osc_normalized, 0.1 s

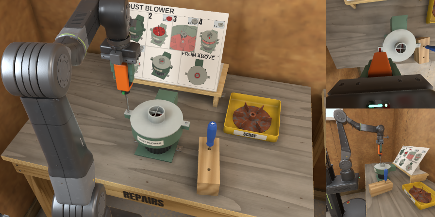R 448 10 308, -1 0 -100, 0 -100 0, 42. Base. Camera -324 -365 997, 68 22 -70, 28 -96 -3

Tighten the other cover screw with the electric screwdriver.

[0.000, 0.000, 0.000, 0.000, 0.000, 0.000, 0.42, 0.000, 0.000, 0.000]
